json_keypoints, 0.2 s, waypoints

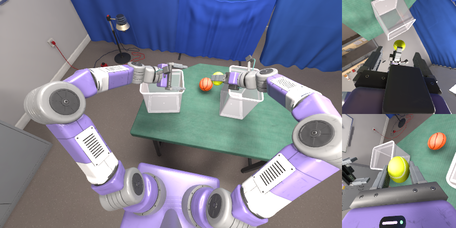R 577 -115 354, 47 66 -58, 44 -75 -50, 52. L 521 52 383, 43 -81 -41, 76 8 65, 86. Camera 35 13 894, 49 10 -87, 19 -98 0
{"right": {"points": [521.2, -194.9, 423.9, 561.2, -88.2, 371.9, 592.9, -142.3, 335.6]}, "left": {"points": [469.8, 148.5, 431.3, 561.6, 55.8, 416.9, 481.0, 47.6, 348.2]}}

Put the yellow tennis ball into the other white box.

{"right": {"points": [562.3, -238.2, 435.0, 609.4, -156.6, 352.8, 634.3, -219.4, 334.6]}, "left": {"points": [466.7, 156.0, 435.7, 558.1, 63.0, 420.9, 477.4, 55.2, 352.3]}}
